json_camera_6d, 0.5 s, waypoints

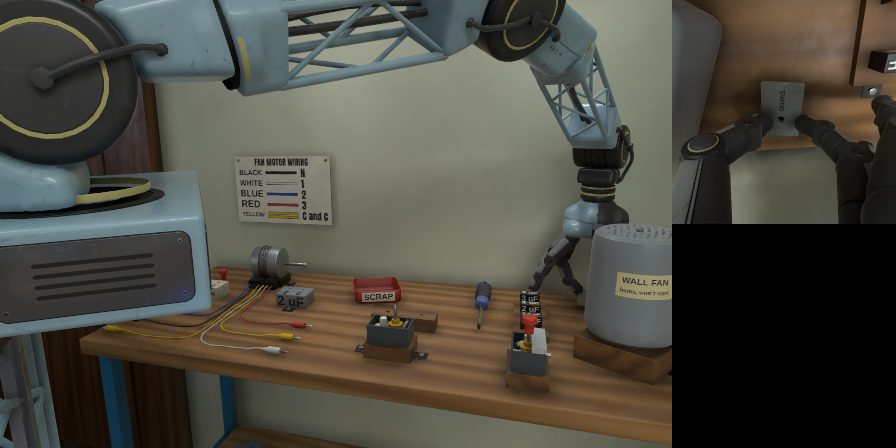R 512 122 1023, 5 97 25, -89 -7 45, 24, tips 0 -25 176, 30 102 173, 0 22 178, -30 101 174. Base. Camera 403, -3 -98 -21
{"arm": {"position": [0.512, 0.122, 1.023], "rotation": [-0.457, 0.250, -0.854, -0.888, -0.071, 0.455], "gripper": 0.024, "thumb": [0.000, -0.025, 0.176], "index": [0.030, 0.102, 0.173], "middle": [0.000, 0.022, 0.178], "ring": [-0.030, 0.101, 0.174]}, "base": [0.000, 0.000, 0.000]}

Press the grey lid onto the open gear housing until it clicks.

{"arm": {"position": [0.430, 0.073, 0.977], "rotation": [-0.680, 0.225, -0.698, -0.731, -0.124, 0.671], "gripper": 0.008, "thumb": [0.000, -0.012, 0.171], "index": [0.030, 0.095, 0.176], "middle": [0.000, 0.003, 0.171], "ring": [-0.030, 0.095, 0.176]}, "base": [0.000, 0.000, 0.000]}
